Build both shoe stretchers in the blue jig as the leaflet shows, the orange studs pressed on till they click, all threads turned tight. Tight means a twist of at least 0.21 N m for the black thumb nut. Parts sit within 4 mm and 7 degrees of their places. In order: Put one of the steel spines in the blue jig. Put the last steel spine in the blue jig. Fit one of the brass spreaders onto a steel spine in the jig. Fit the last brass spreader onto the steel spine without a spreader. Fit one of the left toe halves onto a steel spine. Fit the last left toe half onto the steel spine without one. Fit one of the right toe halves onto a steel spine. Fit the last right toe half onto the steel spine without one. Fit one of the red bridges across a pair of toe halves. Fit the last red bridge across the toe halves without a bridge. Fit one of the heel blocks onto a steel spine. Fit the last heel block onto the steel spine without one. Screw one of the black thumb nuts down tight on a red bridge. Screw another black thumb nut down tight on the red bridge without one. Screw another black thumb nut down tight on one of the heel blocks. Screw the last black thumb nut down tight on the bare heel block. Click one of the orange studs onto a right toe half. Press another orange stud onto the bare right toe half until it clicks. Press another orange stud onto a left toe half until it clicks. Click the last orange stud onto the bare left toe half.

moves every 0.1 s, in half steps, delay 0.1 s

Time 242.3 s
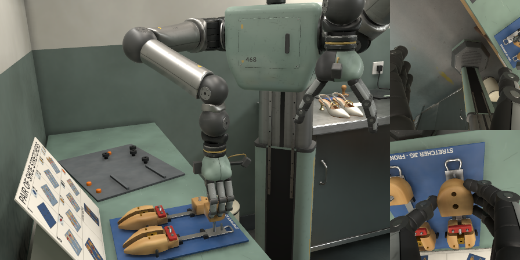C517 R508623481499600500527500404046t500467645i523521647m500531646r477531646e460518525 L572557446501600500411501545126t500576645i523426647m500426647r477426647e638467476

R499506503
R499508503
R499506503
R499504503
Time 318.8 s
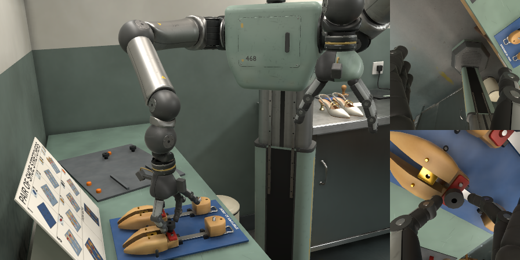C517 R478628471502600506532494595036t500472645i523599633m500526646r477602629e458513527 L572557446501600500411501545126t500576645i523426647m500426647r477426647e638467475

R501500504498382501500e511512495
R499500503500384500500e505510494
R501498504501384502500i500503498e508504494
R499496503498384501500e502498499
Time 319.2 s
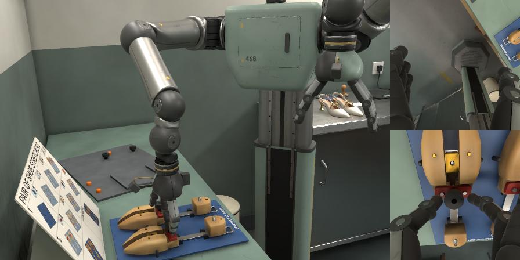C517 R478628472497600505447494585036t500472645i523598633m500526646r477602629e459514526 L572557446501600500411501545126t500576645i523426647m500426647r477426647e638467475

R501498502500382500500i500504496
R499500503500384500500i500503497e502494499
R501500504498384501500t500502500m500499500
R499498503498384501500t500504500m500496500
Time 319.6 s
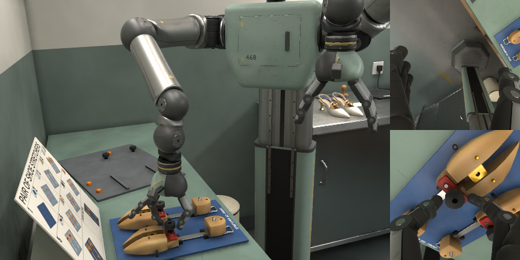C517 R478629472494600501401494513036t500472645i523602630m500526646r477602629e459511527 L572557446501600500411501545126t500576645i523426647m500426647r477426647e638467475

R499496503500398500500
R501498504500440500500t500504500m500496500
R501498502500480500500t500504500m500496500
R499498503500496500500t500504500m500496500
